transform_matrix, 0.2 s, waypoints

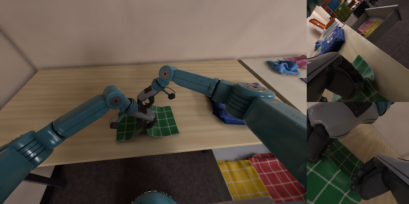R 548 -10 845, 0 0 -100, 1 100 0, 0, tips 17 41 123, 22 55 125, 4 56 124. L 434 -6 844, 0 -1 -100, 1 100 -1, 0, tips 15 -40 122, 19 -55 125, 4 -55 124. Base. Head -6 49. Camera 158 -8 1328, 66 -7 -75, -10 -99 0
right matrix: -1.000 0.010 0.002 0.548 0.010 1.000 -0.001 -0.010 -0.002 -0.001 -1.000 0.845; gripper: 0.000; thumb: 0.017 0.041 0.123; index: 0.022 0.055 0.125; middle: 0.004 0.056 0.124
left matrix: -1.000 0.012 0.003 0.434 0.012 1.000 -0.010 -0.006 -0.003 -0.010 -1.000 0.844; gripper: 0.000; thumb: 0.015 -0.040 0.122; index: 0.019 -0.055 0.125; middle: 0.004 -0.055 0.124
base: 0.000 0.000 0.000
head: -0.100 0.849

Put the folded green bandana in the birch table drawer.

right matrix: -1.000 0.005 0.001 0.547 0.005 1.000 -0.001 -0.010 -0.001 -0.001 -1.000 0.857; thumb: 0.018 0.063 0.113; index: 0.020 0.041 0.118; middle: 0.005 0.049 0.121
left matrix: -1.000 0.012 -0.003 0.434 0.012 1.000 -0.001 -0.006 0.003 -0.001 -1.000 0.857; thumb: 0.018 -0.061 0.113; index: 0.020 -0.039 0.118; middle: 0.004 -0.049 0.121
